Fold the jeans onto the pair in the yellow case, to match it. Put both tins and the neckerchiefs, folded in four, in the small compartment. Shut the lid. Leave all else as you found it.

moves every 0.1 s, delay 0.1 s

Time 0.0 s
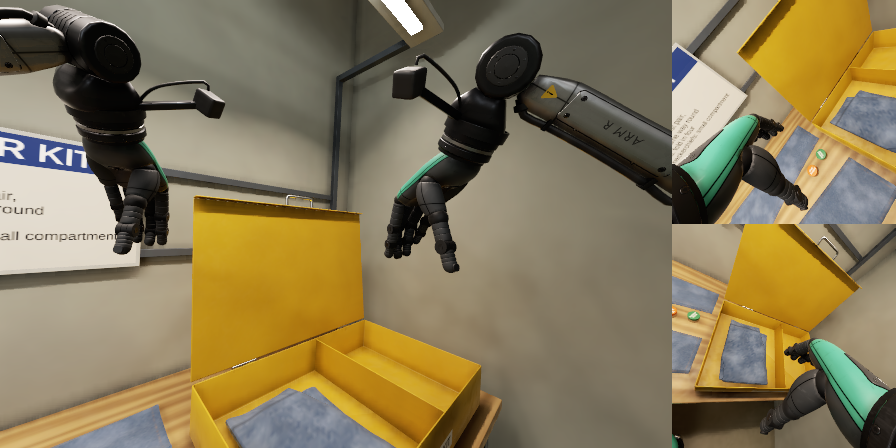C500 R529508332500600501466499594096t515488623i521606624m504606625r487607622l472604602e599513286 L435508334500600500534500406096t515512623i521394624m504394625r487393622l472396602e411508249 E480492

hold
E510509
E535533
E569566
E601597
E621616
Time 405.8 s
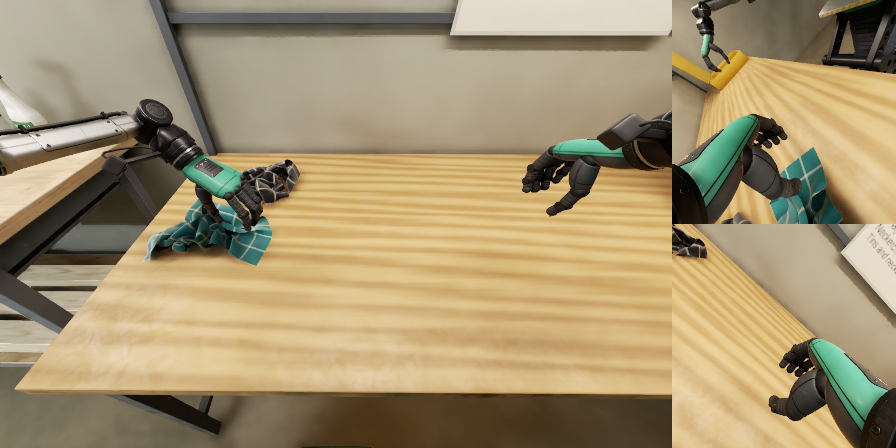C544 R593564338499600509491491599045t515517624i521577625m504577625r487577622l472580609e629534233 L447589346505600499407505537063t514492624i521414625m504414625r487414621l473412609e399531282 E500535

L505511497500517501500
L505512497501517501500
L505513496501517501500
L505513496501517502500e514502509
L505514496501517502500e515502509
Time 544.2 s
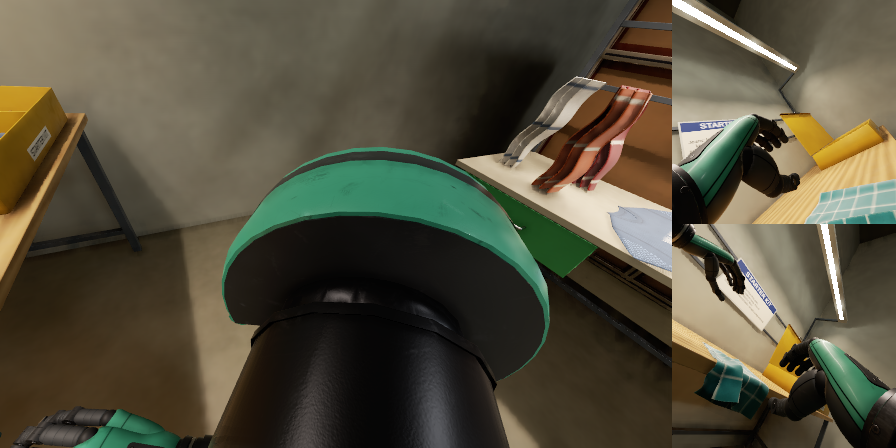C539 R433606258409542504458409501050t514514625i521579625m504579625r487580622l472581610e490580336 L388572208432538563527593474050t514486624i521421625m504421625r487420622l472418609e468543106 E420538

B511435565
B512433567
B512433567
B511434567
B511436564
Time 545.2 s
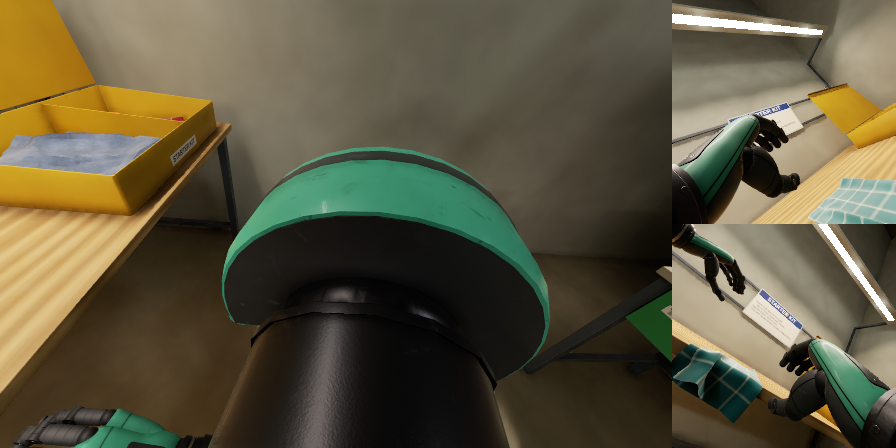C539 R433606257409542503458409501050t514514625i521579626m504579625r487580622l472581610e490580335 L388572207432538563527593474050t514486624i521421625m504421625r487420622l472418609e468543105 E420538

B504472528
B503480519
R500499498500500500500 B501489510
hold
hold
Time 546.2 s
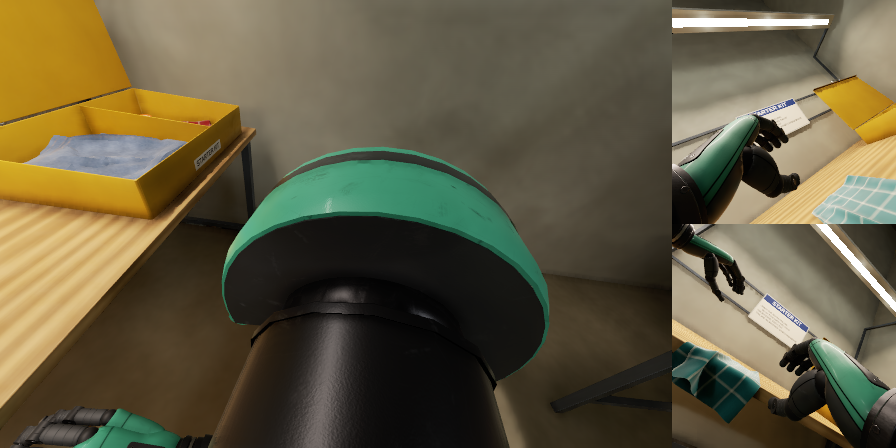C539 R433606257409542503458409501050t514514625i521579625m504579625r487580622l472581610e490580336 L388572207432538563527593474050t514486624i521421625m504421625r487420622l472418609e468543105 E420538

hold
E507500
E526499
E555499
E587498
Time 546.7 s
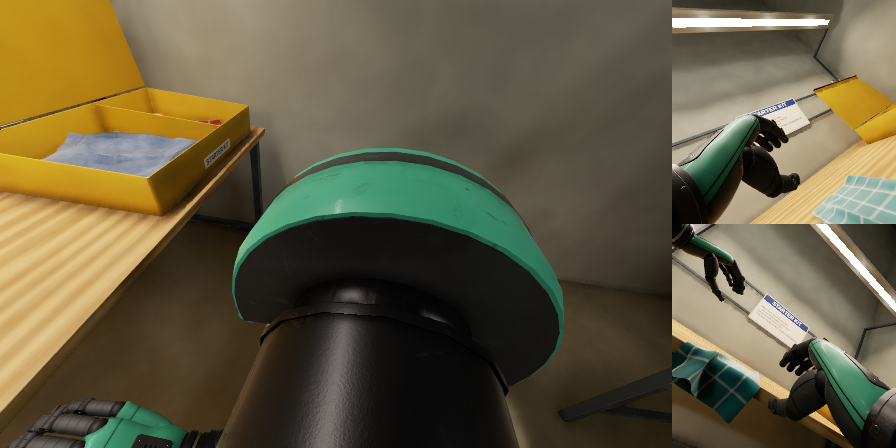C540 R436606263410542512458409505050t514514625i521579625m504579625r487580622l472581610e500580336 L387572218438538569525593472050t514486624i521421625m504421625r487420622l472418609e457543109 E425538

E616497
E639496
E653496
E657496
E650496
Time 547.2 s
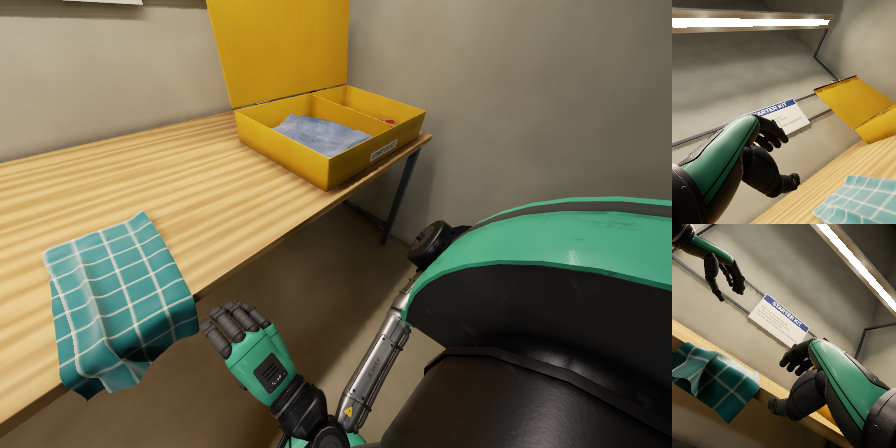C544 R475604297440542568472409532050t514514625i521579625m504579625r487580622l472581610e572579310 L408571296500538593500593462050t514486624i521421625m504421625r487420622l472418609e389542168 E466537

E634497
E610497
E578498
E544499
hold
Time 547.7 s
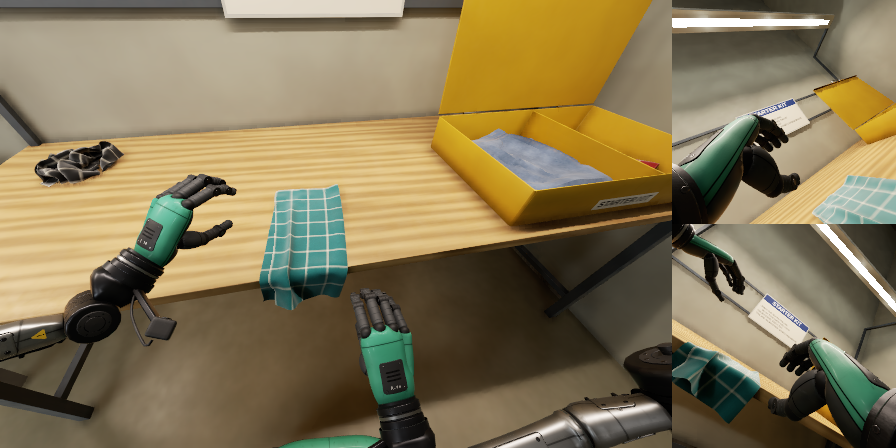C545 R516604300485542589493409542050t514514625i521579625m504579625r487580622l472581610e604579260 L458570334549538579480593468050t514486624i521421625m504421625r487420622l472418609e374542236 E499536

hold
hold
hold
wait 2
R499503503500499500500t501497500i500503500m500503500r500503500l500503500 L499504484502501499500t501503500i500497500m500497500r500497500l500497500
R497506505t501498500i500502500m500502500r500502500l500502500 L497508468504501497500t501502500i500498500m500498500r500498500l500498500
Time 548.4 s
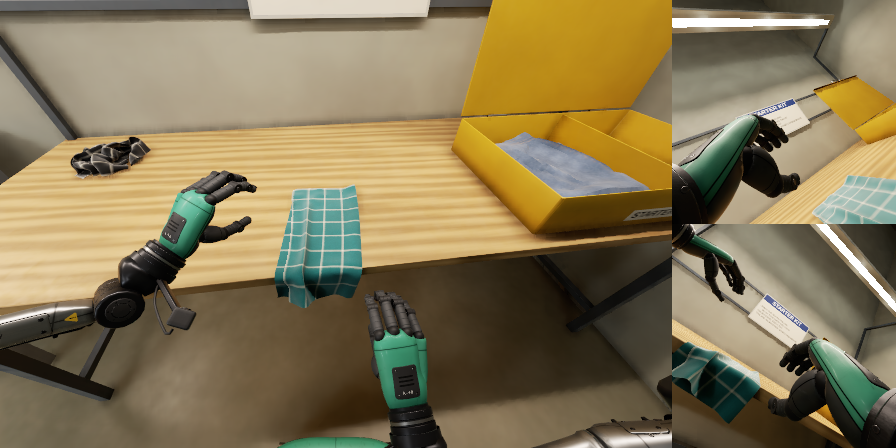C545 R517605300487542590494409542051t515514625i521580626m504580625r487581622l472582610e605579257 L460571333551537578480593469051t515486624i521420625m504420625r487420622l472418609e374541237 E500536

R496507506501498500500t500494500i500506500m500506500r500506500l501504500 L497511463505501496500t500506500i500494500m500494500r500494500l500494500
R496507507501498500500t500498500i500502500m500502500r501502500 L498513466506501496500t500502500i500498500m500498500r500498500l500498500
R496508509501498500500t500493500i500506500m500506500r501506500l501504500 L499516470506502496500t500507500i500493500m500494500r500493500l501497500
R496509511t500497500i500502500m500502500r500502500 L500519475505502497500t500502500i500498500m500498500r500498500l500499500
R496510511502499501500t500492500i500507500m500507500r500507500l500507498 L501522478505502497500t500507500i500493500m500493500r500493500l501496499
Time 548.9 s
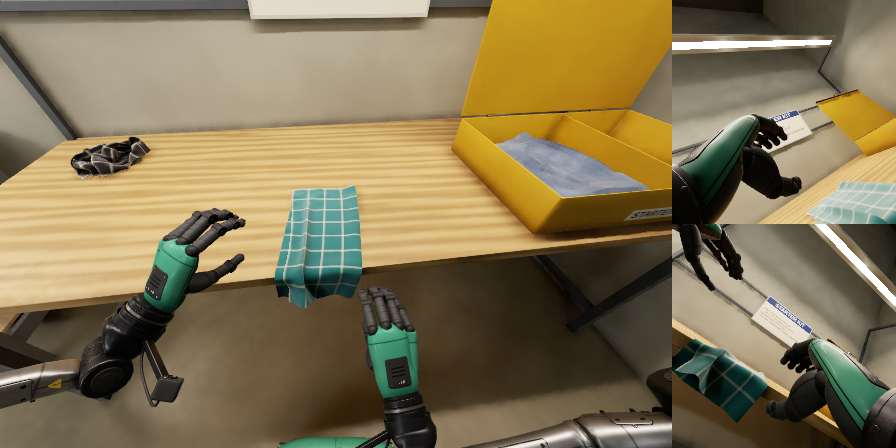C545 R515609305484541590492409540064t515507625i521586626m504587625r488587622l473588609e603580259 L459578316555525580486597479064t515493624i521413625m504414625r487413622l473412609e373542233 E500536

R495510511503498501500t500497500i500503500m500503500r500503500l500503499 L502525479505501496500t500502500i500498500m500498500r500498500l500498499
R494511513503498500500t500493500i500508500m500508500r500507500l499507497 L503529481505501496500t500507500i500493500m500493500r500493500l500493498
R494512515502498500500t500497500i500504500m500504500r500503500l500503499 L503532484505501497500t500503500i500498500m500498500r500498500l500497499
R495512515502498501500t500492500i500508500m500508500r500508500l500507497 L503533488505501497500t500508500i500493500m500493500r500493500l500495498
R495511514503499501500t500496500i500503500m500503500r500504500l500503499 L504533491505501496500t500503500i500498500m500497500r500498500e512526521
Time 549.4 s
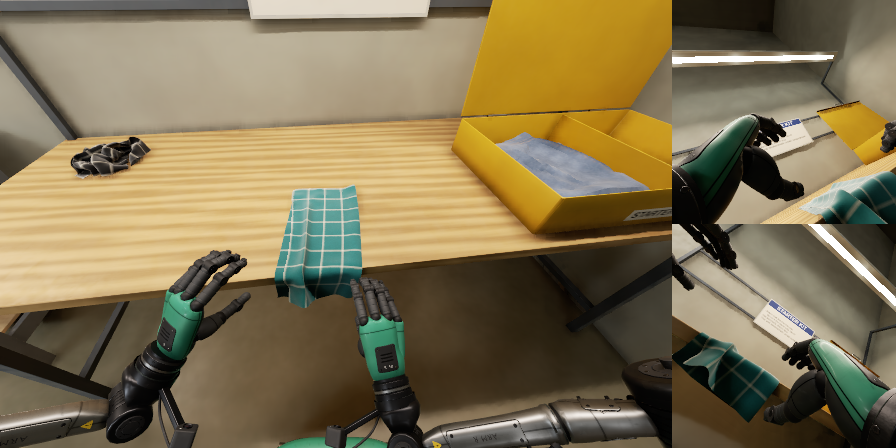C545 R512615312481536591492407535081t515499625i521595626m504595626r488595622l472596607e598582261 L460594306557514581492599489078t515500625i521407626m504407625r487406622l473406607e376553241 E500536

R495511513505499501500t500493500i500506500m500507500r500507500l500505497 L505532496505501497500t500507500i500493500m500492500r500493500l499493497
R495512512506499501500m500504500e486506507 L505531502504500498500t500503500i500497500m500497500r500497500l500497499
R496512512506499502500t500494499i500505499m500506500r500506500l500505497e484506507 L506531506503500498500t500507499i500493499m500492500r500492500l500494497
R496511513507499502500t500497499l499505498 L507531510503500497500t500503500i499497500m500497500r500496500l500498499
R496511513507499501500t500496499i500504499m500505500r500505500l499506497 L508531515503500497500t500506499i500494499m500493500r500493500l499495497
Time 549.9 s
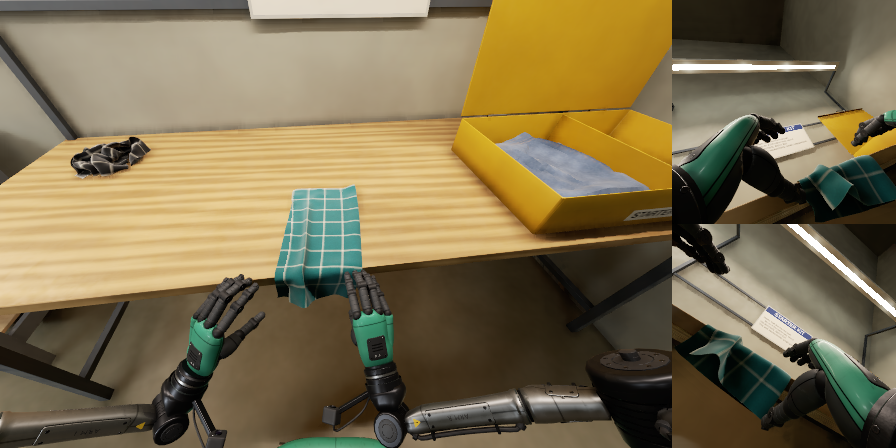C545 R509621320478525594495403524096t515490624i522603625m504603626r487604622l473600605e591585265 L463611308559504581498600497096t515508624i521398625m504398626r487397622l472399604e386568251 E500536

R496511511506499501500 L508529517503500498500
R497507506503500501500 L505517511i500498499
R499502502 L502506503
hold
hold
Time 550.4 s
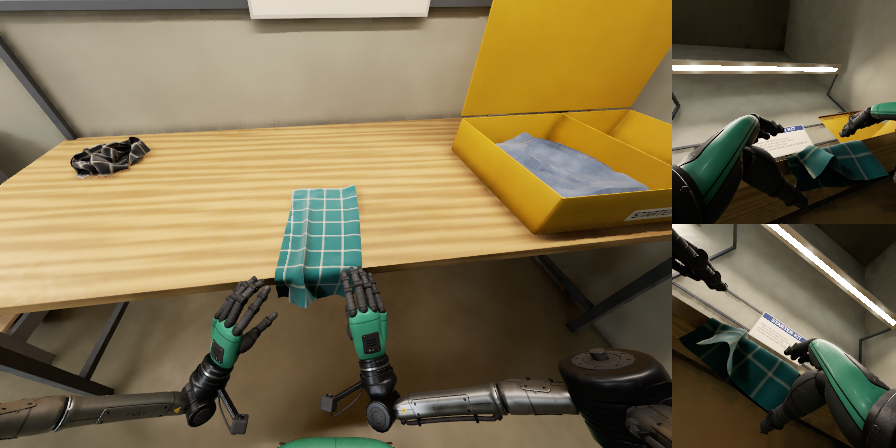C545 R508623323477519595496402519096t515488623i522606624m504606626r487607622l472604602e586588265 L466618312559500581500600500096t515512623i521398625m504394626r487393622l472398604e393576255 E500536

hold
hold
hold
R501500500
hold
R500500500
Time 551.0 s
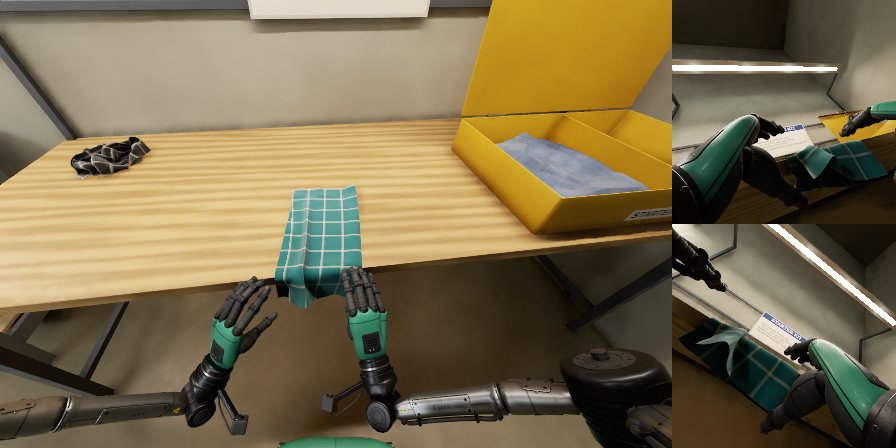C545 R508624323477519595496402519096t515488623i522606624m504606626r487607622l472604602e587587265 L466618312559500581500600500096t515512623i521399626m504394626r487393622l472398604e393576255 E500536

hold
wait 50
R499502503504500501500 L502503506502500499500
R497504507507500502500 L504505512504500498500
R496504508508500502500 L506505516504500497500
R496503508508500502500 L507503517503500497500
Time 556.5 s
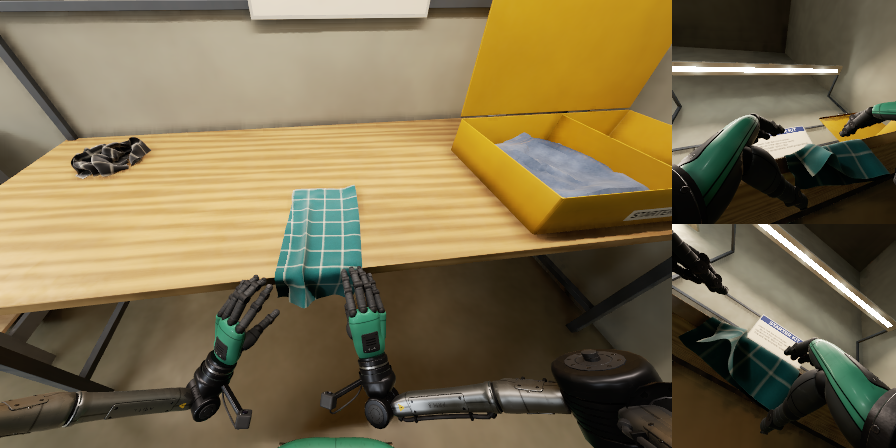C545 R507625325477512597497401512096t515488623i522606624m504606626r487607622l472604602e582590266 L467620316559496581502600503096t515512623i521399626m504394626r487393622l472398604e397579257 E500536

R497502509507500502500 L510501519
R497501509507500501500 L512500521
R498501508508500501500 L513499520500499500500
R498501507507500502500t500502501i499498501m500497500r500497500l500499501 L512499515t500498501i500498500m500503500r500503500l500499500
R499500503504500501500t500504501i499496501m500499500 L509499508
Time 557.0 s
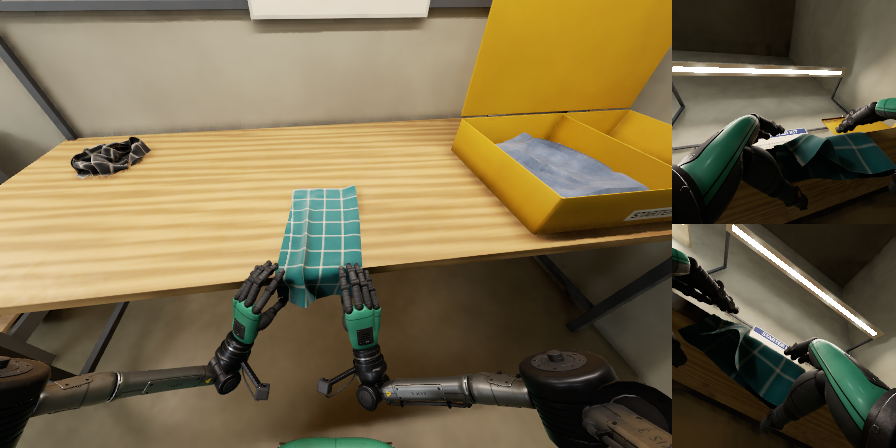C545 R506625330476497597500400497096t515488623i522605624m504606626r487607622l472604602e573593266 L472620326558493581504600506096t515512623i521399626m504394626r487393622l472398604e404582262 E500536

Rt500502501m500498500 L505498502t500495501i500501500l500501501
R500498499t500503501i500501500m500500499r500497500l500498501 L503497499t500498501r500505500l500503502
R500497499t500507502i500499500m500498500r500495500l500496502 L503497499t500493502i500505501m500502500r500507500l500505503
R500497498499500500500t500502500i500502499r500499500l500501500 L503497498499500501500t500496501i500503500m500504500r500503500l500502501
R501497496498500500500t500503500i500500499m500495500r500496500l500498501 L504497496t500497500i500504500m500504500r500504500l500503501
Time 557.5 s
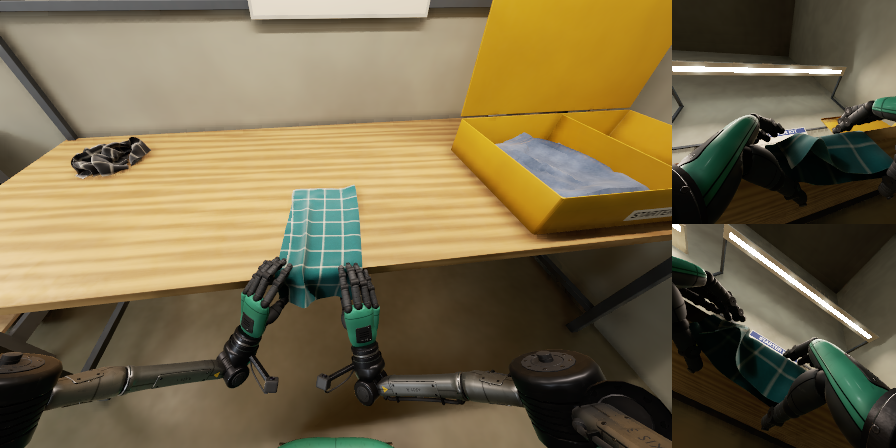C545 R506624330477495597501400495091t515494625i521598626m504604625r488601622l472600604e573592266 L475619327558493581504600505091t515506625i521401626m504397626r487401622l472401605e404582262 E500536

R501497494497500499500t500501499r500496500 L504497492498500501500t500499499i500503499m500504500
R501496493497500499500t500503500i501500499m500494500l500495502 L504497490498500501500t500498499i500504500m500504500r500504500l500503501
R501496493498500500500t500504500i501496498m500495500r500496500l500496502 L504497490498500502500t500497500i500504500m500505500r500504500
R501496492498500500500t500505500m500495500r500496500l500496502 L504497490t500495500i500505500m500505500l499501501
R502496492497500499500i500506498m500495500r500496500 L503497490498501501500t500495500m500505500r500504500
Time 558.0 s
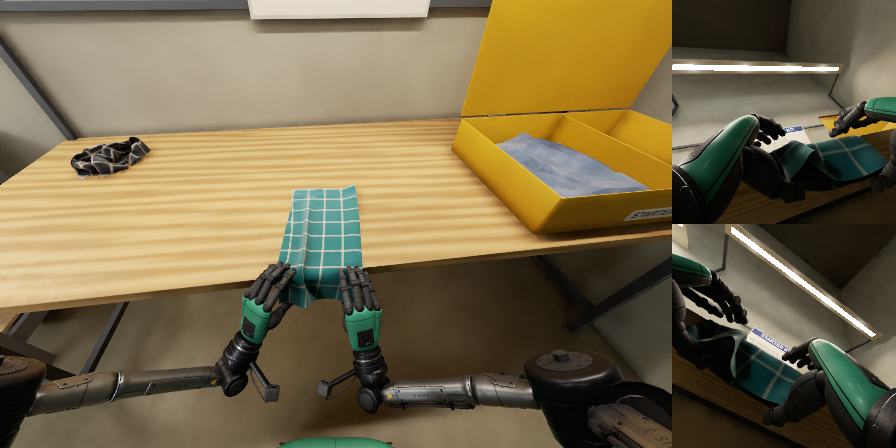C545 R506623326477500597500400500080t515499625i521592627m504596625r488596622l473593608e578591266 L477618323558498581501600502081t515501625i521407626m504404625r487406622l473409609e401580261 E500536

R502496493497500499500t500504500i500513499m500495500r500496500l500496501 L502497491498501501500i500504500m500505500r500504500l499502501
R501496494t500504500m500495500r500496500 L502496493499500501500t500496500i500504500m500505500r500504500
R501496494t500504500m500495500r500496500l500495501 L501496494t500496500i500505500m500505500r500504500l500505501
R501496494t500504500m500495500r500496500 L501496494t500496500i500505500m500505500r500504500e497496502
R502496494t500504500m500495500r500496500l500495500 L501495495t500496500i500505500m500505500r500504500l500503500
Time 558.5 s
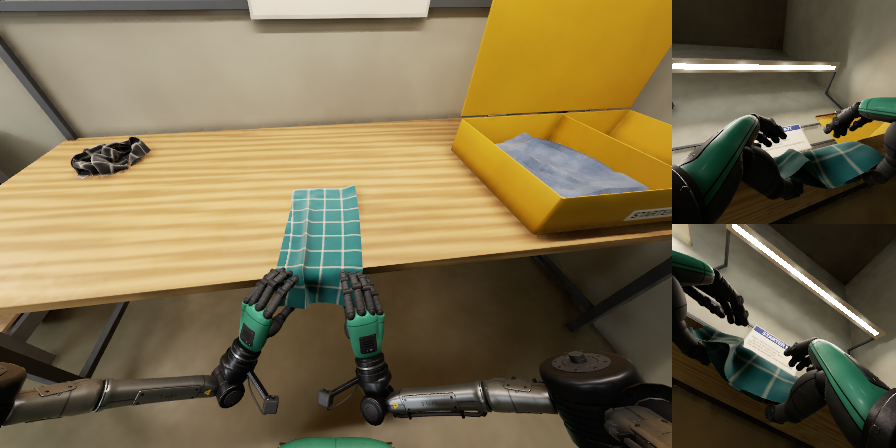C545 R507621323477504597499400503076t515505625i521604625m504588625r488589622l473587609e582590265 L478616319558500581500600500066t515495625i521414625m504412625r487412622l472413610e398578260 E500536

R502495494t500504500m500495500r500496500e503497502 L501494496t500496500i500504500m500505500r500504500l500503499
R501495494t500506500m500495500r500496500l500496500 L501494496t500496500i500505500m500505500r500505500l500503500
R501495495t500503500m500495500r500495500l500497500 L501495497t500496500i500504500m500505500r500505500l500504500
R501495496t500505500m500495500r500495500l500495500 L500496498t500496500i500505500m500505500r500505500l500505500
R501495497m500495500r500495500 L500497499t500496500m500505500r500505500
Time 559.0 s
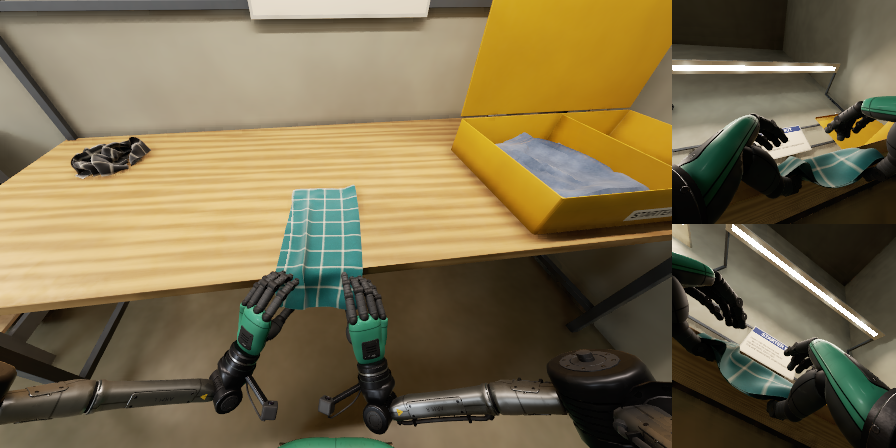C545 R508618320477504597499400503066t515511625i521604625m504581625r488582622l473581609e584589265 L479613317558500581500600500053t515489625i521421625m504420626r487419622l472418610e397577259 E500536

R501495497499500500500t500506500m500495500r500495500l500495500 L501498499t500496500i500505500m500505500r500505500l500504500
R501495497t500503500m500495500r500495500 L501498499t500496500m500505500r500505500l500503500
R501495497499500500500t500505500m500495500r500495500l500496500 L500498499t500495500i500505500m500505500r500506500l500505500
R500495498499500500500t500503500m500496500r500494500 L500498500t500495500m500504500
R500495498499500500500t500505500m500495500r500494500l500496500 Lt500495500i500505500m500505500r500505500l500505500
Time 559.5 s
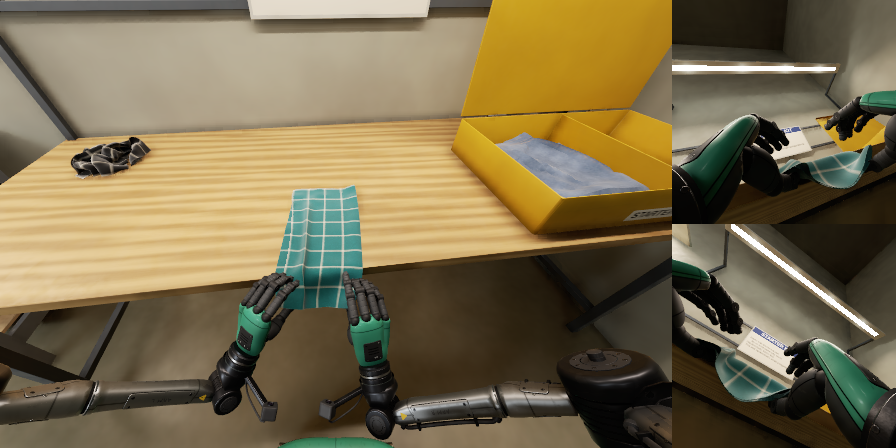C545 R508616318477505597499400505056t515517625i521604625m504573625r488575622l473575609e587588265 L479612316558500581500600500040t515483625i521428625m504428626r487427622l472426609e396577259 E500536

R501494499499500499500r500495500 L500499500t500495500l500503500
R501495499t500504500 Lt500495500
R500497499t500504500 Lt500498500r500503500l500503500
Rt500504500 Lt500493498i500504499m500503499r500507500l500507500
R500499500t500504499i500494502m500498500r500510500l500510500 Lt500498500i500501500m500501500r500501500l500501500
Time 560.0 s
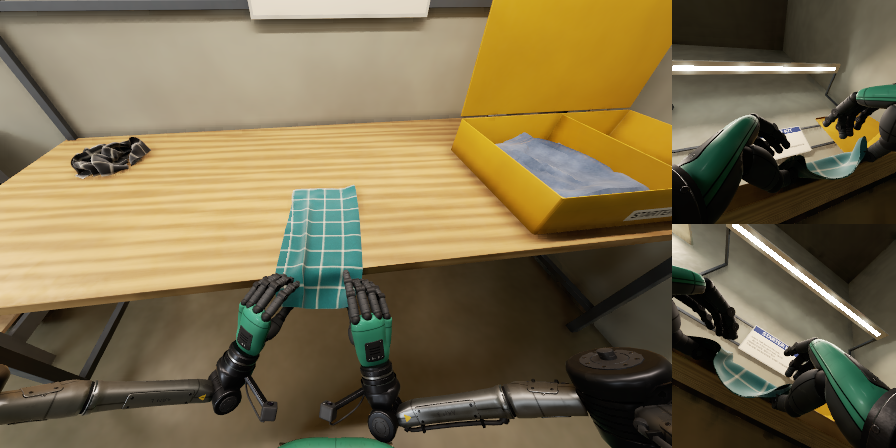C545 R508614318477507597498400506048t515523625i521604625m504569625r488569622l473571609e588587265 L479612316558500581500600500030t515477625i521432625m504432625r487432622l472430609e396576259 E500536

Rt500501500i500495501m499500500r500500499l500499500 Li500499500m500499500r500498499l500497500
Ri500491500m500501500
Ri500490499m500501500r500495500l500496500 Lr500498500
Ri500491499l500499500
Rt500501500i500489500
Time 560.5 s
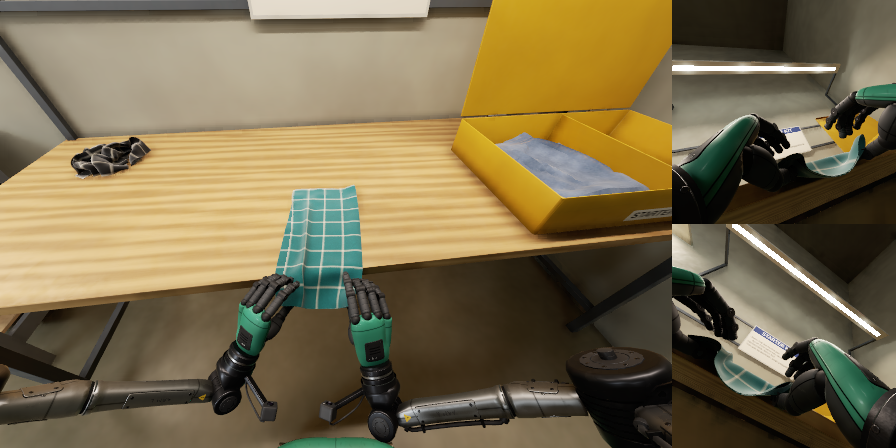C545 R508614318477506597498400506040t515525625i521591625m504569625r488569622l473572609e588587265 L479612316558500581500600500028t515475625i521432625m504432625r487431621l472429609e396576259 E500536

Ri500487500l500499500
Ri500487500
Ri500488500
Rt500503499i500499500m500499500r500499500
Rt500506499i500501500m500498500l500499500
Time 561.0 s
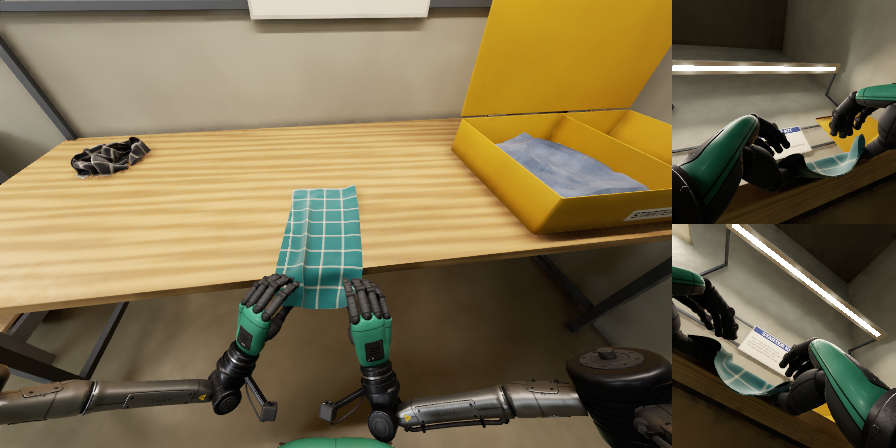C545 R508614318477506597498400506030t515525625i521573625m504569625r488569622l472571609e588587265 L479612316558500581500600500028t515475625i521432625m504431625r487431622l472429609e396576259 E500536

R500499500t500503499i500501500m500499500r499500500l500500499
R500498501t500496500i500498500m500503500r500503500l500503500
R501497501t500492501i500497500m500505500r500504500l500505500
R501497501
hold
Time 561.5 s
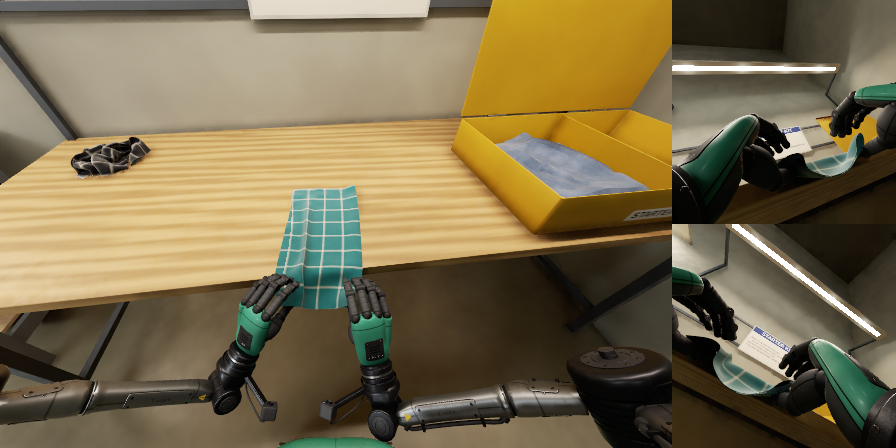C545 R508613318477507597498400506033t515524624i521573625m504571625r488572622l472574609e589586265 L479612316558500581500600500028t515475625i521432625m504431625r487431622l472429609e396576259 E500536

hold
R500501499t500502500i500499500m500499500r500498500l500499500 Lt500498500i500501500m500501500r500502500l500501500
R501501499t500505500i500495500m500495500r500495500l500495500 L500501500t500496499r500505500l500506500
R501501499r500495500 L500502500t500490498i500504499m500503499r500505500
R501501499t500506500i500495500m500495500r500494500l500495500 L500502500t500495500i500504500m500505500r500504500l500504500
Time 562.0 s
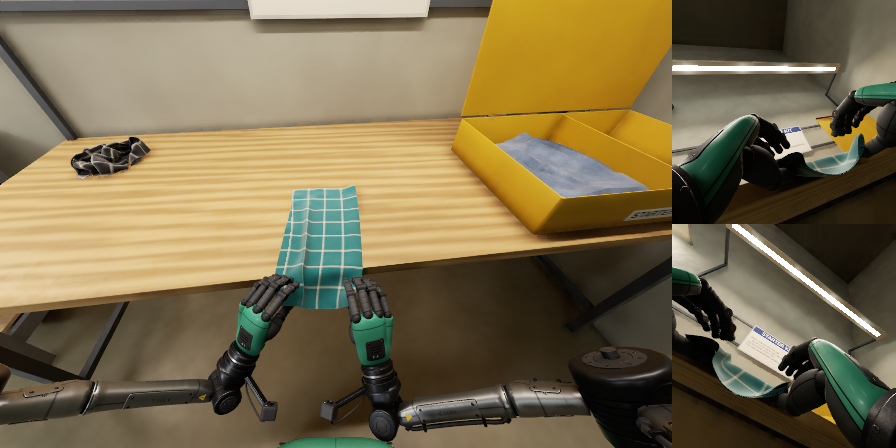C545 R509613318477506597498400506028t515526625i521569625m504568625r488568622l472571609e589586265 L479613316558500581500600500023t515471624i521433625m504433625r487435622l472434609e397577259 E500536

R501502499i500495500m500495500l500495500 L500502500m500505500r500503500l500503500
Rt500505500i500495500m500495500r500494500l500495500 Lt500499501i500503501m500504501r500504500l500504500
R501501499t500505500i500495500m500495500l500495500 L500501499t500497500i500504500m500505500
Rt500505500i500495500m500495500r500494500l500495500 Lt500496500i500505500m500505500r500504500l500504500
R501501499t500505500i500495500m500495500l500495500 L500501500t500499500i500502500m500501500r500504500l500504500
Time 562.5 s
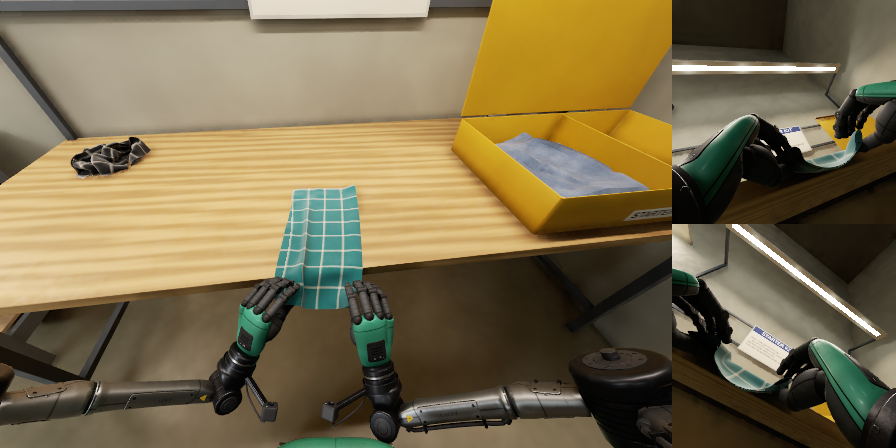C545 R509614317477506597498400506013t515533625i521562625m504561625r488561622l472564609e589586265 L479613316558500581500600500011t515466624i521440625m504441625r487441622l472439609e397577259 E500536

Rt500503499i500499500m500499500r500495500l500494500 Lt500493498i500504499m500502499r500505500l500505500
Rt500509497i500495499m500497499r500495500l500494500 Lt500499500i500502500m500502500r500501500l500501500
Rt500501500i500498500m500499500r500500499l501500500 Lt500495499i500503499m500502499r500503500l500503500
Rt500501500r500497500l501497500 Lt501490497i500506498m500503499
Rt500504499i500498499m500498499r500498500 Lt500501500i500501500m500501500r500499500l500498500
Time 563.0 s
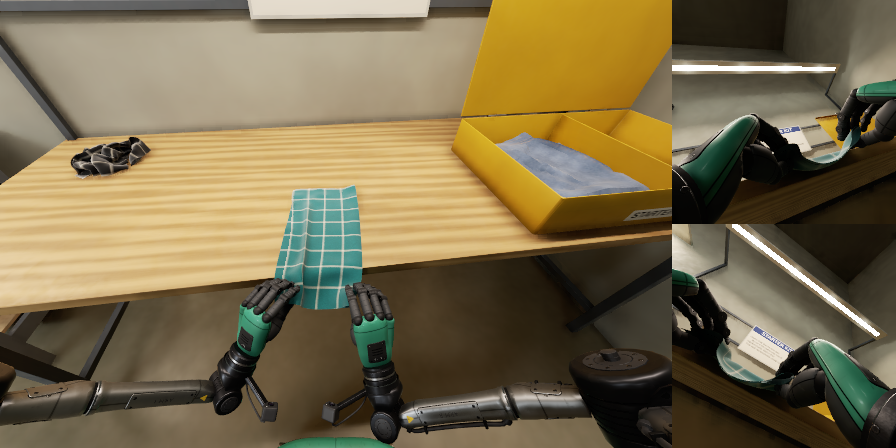C545 R509614317477506597498400506004t515538624i521557625m504558625r488556621l473558609e589586265 L479614316558500581500600500001t516460623i521444624m504443624r487446622l472444610e397577259 E500536

Rt501509497i500495498m500497499r500496500l500496500 Lt500499500r500502500l501502500
Rt500497501i500501500m500501500r500504500l500504500 Lt500495498i500503499m500501499
Rm500501501 Lt501491497i500505498m500502499
Rt499498502i500500501m500499501r500496500l500497500 Lt501491497i500506498m500503499
Rt499503500i500497500m500496500r500495500l500495500 Lt502485494i500509497m500504499r500501500
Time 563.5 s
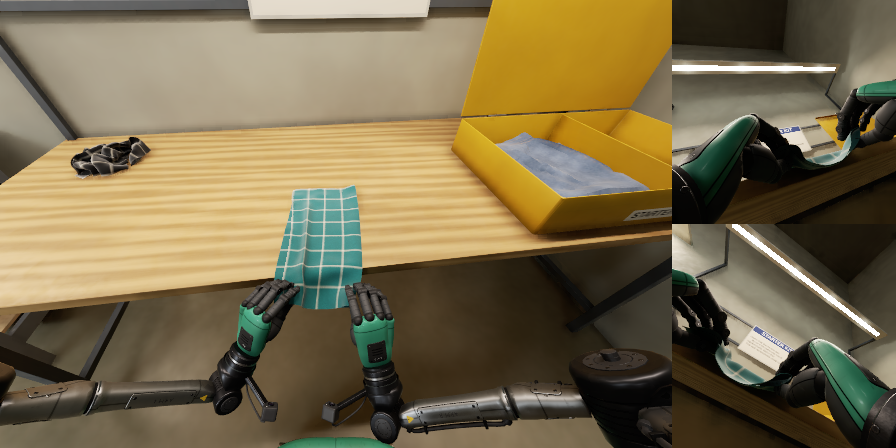C545 R509614317477506597498400506005t515537625i521557625m504557625r487556622l472558610e589586265 L479614316558500581500600500000t516459623i521444625m504445624r487447622l473446610e397577259 E500536

Rt500506500i500495500m500495500r500494500l500494500 Lt502484493
Rt500506500i500495500m500494500r500495500l500494500 Li499510496m501504498l500501500
Rt500506500i500495500m500495500
Rt500508499i500493499m500494499 Lt502485494
Rt500505498m500496498
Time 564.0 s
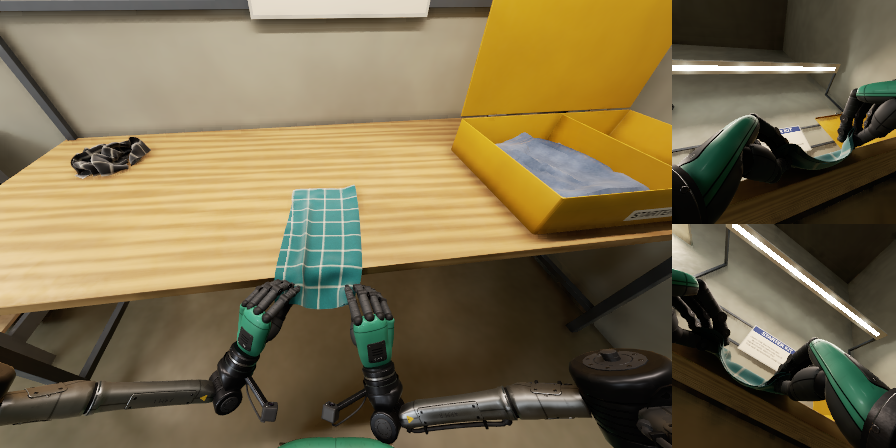C545 R509614317477506597498400506000t514539626i522554627m504552627r487548622l472549610e589586265 L479614316558500581500600500000t515457622i521444625m505445624r487448622l473447610e397577259 E500536

Rt501514495i499491497m501493497 Li499511496
Rt502524492i498487495m501491496 Lr500501500
Rt504530489i498485494m501490496
Rt504530489
Ri497485494
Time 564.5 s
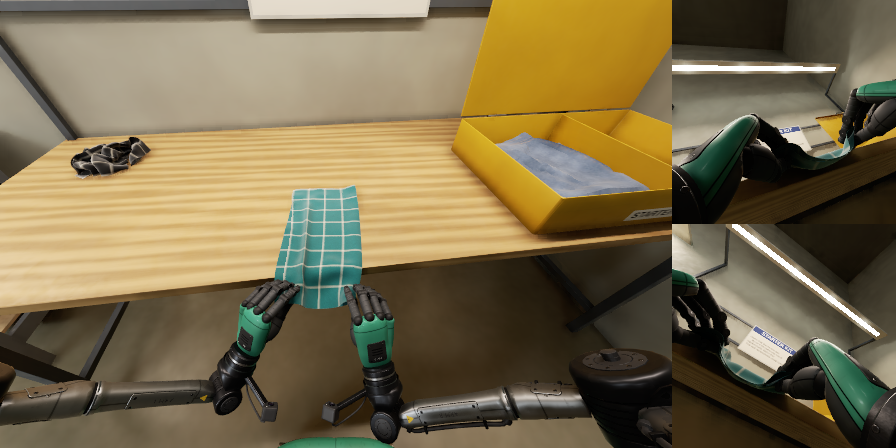C545 R509614317477506597498400506000t513541626i525550626m503552627r487547622l472549610e589586265 L479614316558500581500600500000t515457622i521443625m505445624r487449622l473447609e397577259 E500536

Rt504529489
hold
hold
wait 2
R500489508498500500500 L499489508498500501500
R500478516 L499478516496499502500
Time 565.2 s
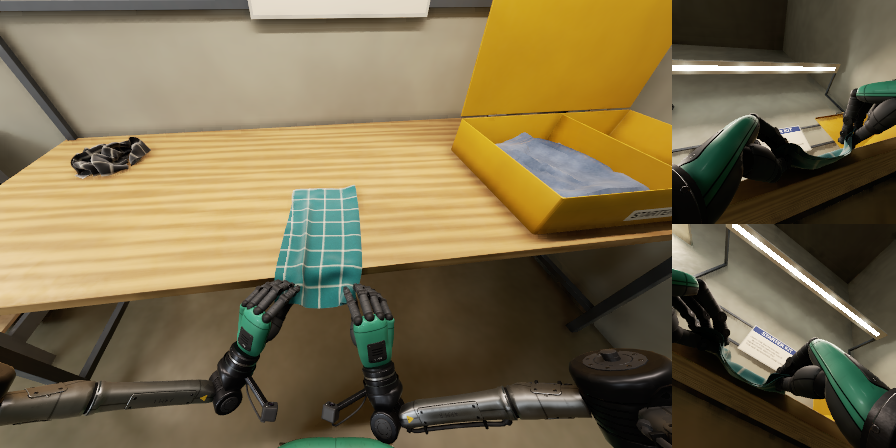C545 R509614317477507597498400507000t513542626i524550626m503552628r487547622l472549610e590586265 L479613316558501581500600499000t515457622i521443625m505445624r487449622l473447609e396576259 E500536

R500473519498500500500 L499472519496499503500
R500474519498500499500e510484510 L499472519496499504500
R501473519498500499500 L499472520496500503500
R501473519498500499500 L499472519496500503500
R501473520497500499500 L499472519496499503500
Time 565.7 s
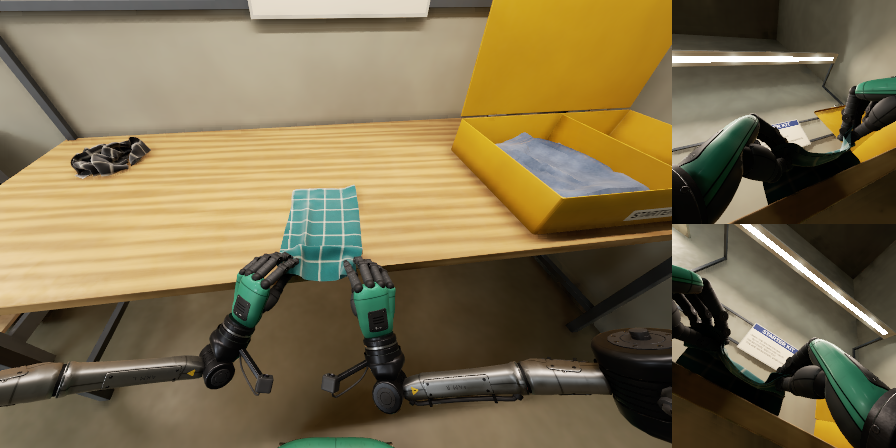C545 R509600328477511597497401511000t513542626i524550626m503552628r487547622l472549610e595578269 L478599327557510581494599492000t515457622i521443625m505445624r487449622l473447609e389566259 E500536

R500472521497500500500 L500472520497499502500
R501473521497500500500 L500473521497499502500
R501473522496500499500e507483508 L500473522497499502500
R501472522496500499500 L500472522497499502500
R501472521497500499500 L500472521497499502500
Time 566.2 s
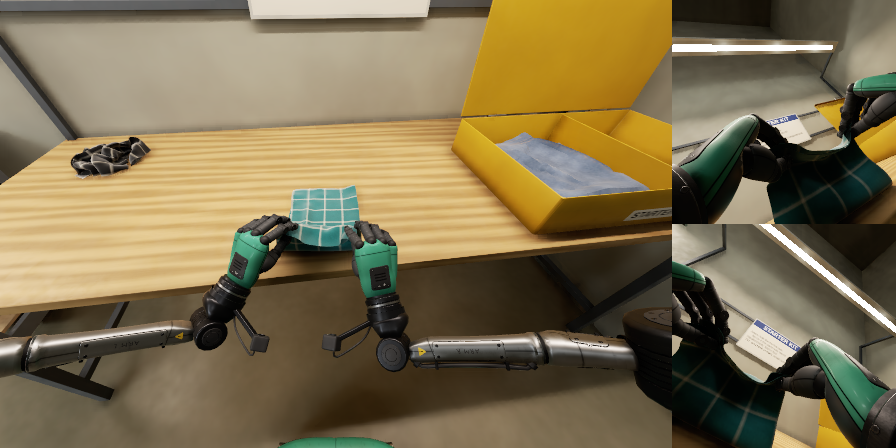C545 R510585339477518596496402518000t513542626i524550626m503552628r487547622l472549610e599569273 L478585338555518582490598485000t515457622i521443625m505445624r487449622l473447609e385559260 E500536

R501472521497500499500 L500471520497499502500
R502471520496500499500 L501471519497499502500e497486504
R503470518496500499500 L502470517497499502500e498486505
R503469517497500499500e506481505 L503469515497498502500e498487503
R504467517497499499500e507480504 L504467514497498502500
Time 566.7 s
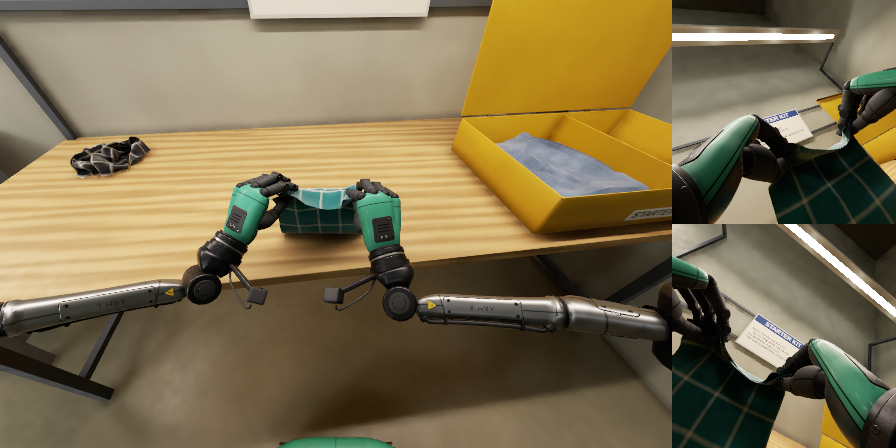C545 R511570350478525594494403524000t513542626i524550626m503552628r487547622l472549610e603561275 L479569349553525581486597479000t515457622i521443625m505445624r487449622l473447609e384551261 E500536

R505465517497498499500e508480502 L504465513497498501500
R505464516497498499500e508480501 L504464512497497501500
R505462516497498500500e506479502 L505462512498497502500
R505461516497499499500 L505461512498497502500
R505461515497498499500 L504460511497497502500
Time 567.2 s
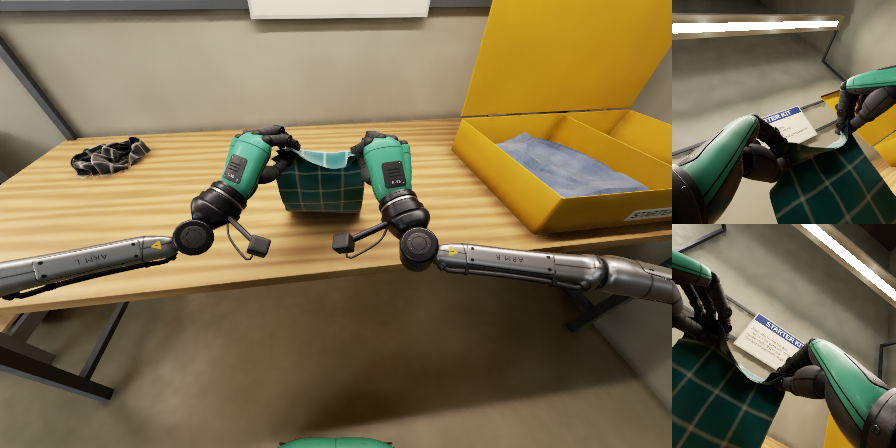C545 R513551359475530592492405529000t513542626i524550626m503552628r487547622l472549610e606550277 L481551356548531582484595473000t515457622i521443625m505445624r487449622l473447609e384545264 E500536

R504460512497498499500 L504460509497497502500
R504461510497498499500e504477501 L504460507498497501500e503479508
R503461508497498499500 L503461505498497501500
R502462505497498499500 L502462503497496501500
R503464502497496499500 L503463501497495501500
